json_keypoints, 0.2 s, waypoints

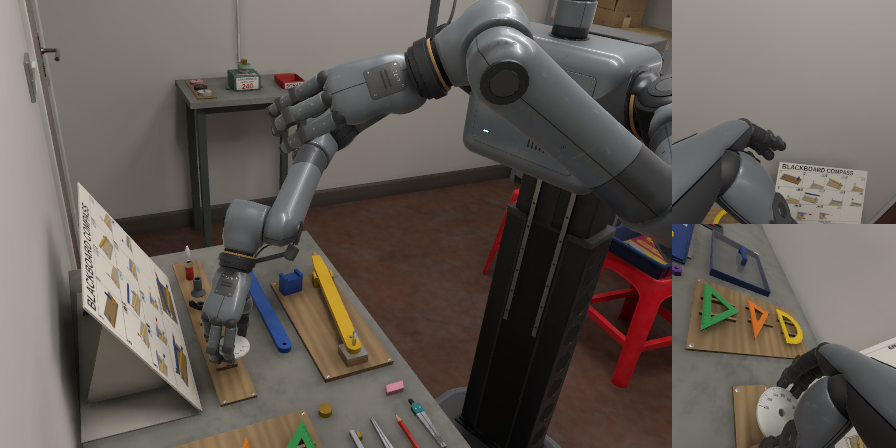R 645 -173 82, -1 -2 -100, 84 55 -2, 54, tips 17 10 123, 27 81 125, 6 80 125, -13 41 61. L 612 1 558, -11 -76 -64, -99 12 2, 96, tips 17 13 122, 29 -106 124, 6 -107 125, -18 -107 121. Camera 1057 528 791, -59 -64 -49, -76 65 6
{"right": {"points": [646.2, -170.6, 201.8, 614.3, -193.0, 82.5, 675.9, -152.6, 81.2], "thumb": [17.1, 10.3, 123.4], "index": [26.6, 80.6, 124.9], "middle": [5.6, 80.4, 124.6], "ring": [-13.3, 40.6, 61.3]}, "left": {"points": [624.5, 92.5, 634.3, 554.3, 7.8, 559.1, 669.4, -6.4, 557.1], "thumb": [16.8, 12.6, 122.0], "index": [29.1, -105.9, 123.5], "middle": [5.6, -106.9, 124.6], "ring": [-18.0, -107.0, 121.0]}}

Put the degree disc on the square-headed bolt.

{"right": {"points": [627.9, -144.8, 216.3, 599.2, -155.0, 96.6, 655.6, -138.3, 96.1], "thumb": [17.4, 19.8, 123.1], "index": [26.7, 76.1, 124.6], "middle": [5.6, 75.6, 123.8], "ring": [-13.2, 40.6, 58.7]}, "left": {"points": [624.6, 92.4, 634.3, 554.5, 7.7, 559.0, 669.6, -6.4, 557.0]}}
